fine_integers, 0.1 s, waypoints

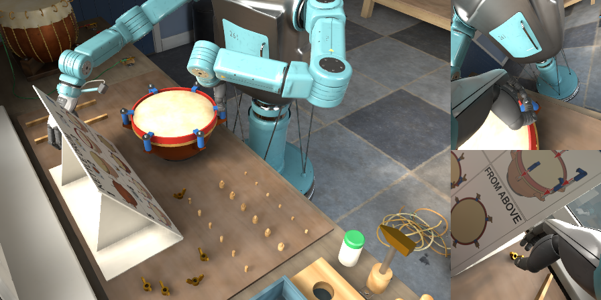R 752 -130 54, 0 0 -100, 97 26 0, 26, tips 15 26 124, 23 68 125, 6 67 125. L 414 151 144, -4 12 -99, 71 70 6, 7, tips 18 -30 107, 18 -60 108, 6 -45 65. Base. Camera 1046 800 790, -52 -53 -67, -71 71 -1
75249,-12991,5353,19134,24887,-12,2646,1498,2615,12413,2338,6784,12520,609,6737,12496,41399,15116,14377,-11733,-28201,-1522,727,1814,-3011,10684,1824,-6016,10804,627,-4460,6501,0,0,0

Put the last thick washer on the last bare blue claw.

75255,-13026,5360,19024,25015,80,2659,1516,2701,12421,2336,6792,12518,610,6810,12525,41402,15162,14363,-11734,-28230,-1396,692,1863,-2959,10685,1820,-6016,10801,629,-4462,6491,51,44,-1
